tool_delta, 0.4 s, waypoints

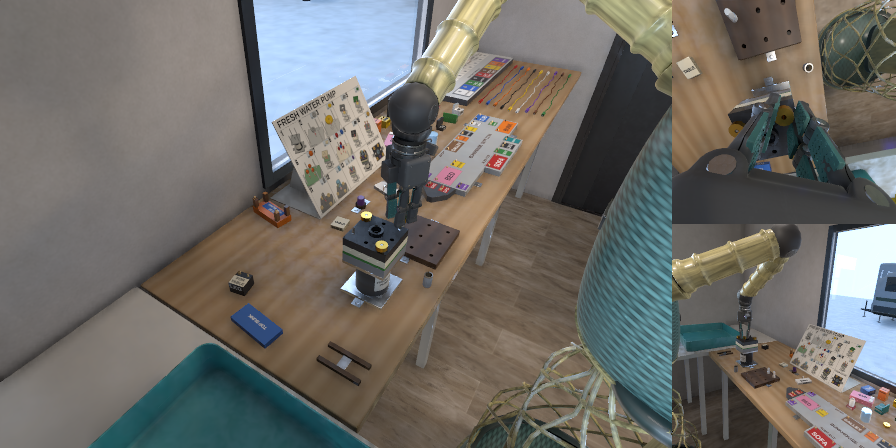R 136 533 704, 1 100 0, 42 0 -91, 21. Base. Camera 744, 0 63 78, 100 0 0

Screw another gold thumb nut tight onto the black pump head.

R500500509500500500490 B500500500
